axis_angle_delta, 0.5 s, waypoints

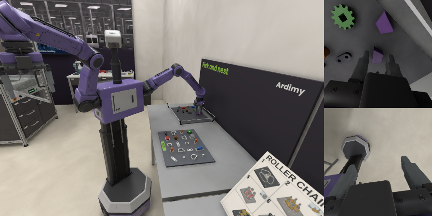R 350 -472 1369, 0 0 -100, 0 -100 0, 94. L 314 692 918, 0 -1 -100, 100 0 0, 37. Base. Camera 996 -501 1515, -65 65 -39, 70 71 1

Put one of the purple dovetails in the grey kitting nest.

right position: 0.0 0.0 0.0
left position: 0.0 0.0 -0.9; rotation: 0.00 -0.05 1.00 0.5; gripper: 0.0
base: 0.0 0.0 0.0
